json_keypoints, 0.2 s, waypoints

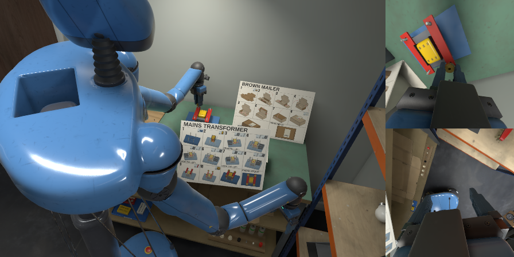R 590 -241 922, 0 0 -100, 0 -100 0, 94. L 559 568 980, 4 -10 -99, -30 95 -11, 23. Base. Camera -17 -650 1936, 31 69 -65, 93 -38 4
{"right": {"points": [590.2, -240.3, 1041.5, 590.1, -183.5, 921.5, 590.1, -297.5, 921.6]}, "left": {"points": [553.5, 580.5, 1099.6, 552.2, 588.7, 977.9, 565.3, 547.8, 982.7]}, "base": [0.0, 0.0, 0.000]}

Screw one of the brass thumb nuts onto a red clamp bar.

{"right": {"points": [590.4, -241.2, 1041.2, 590.3, -184.3, 921.2, 590.3, -298.3, 921.2]}, "left": {"points": [556.3, 570.7, 1097.3, 555.4, 577.0, 977.0, 561.6, 557.6, 977.7]}, "base": [0.0, -0.1, -0.001]}
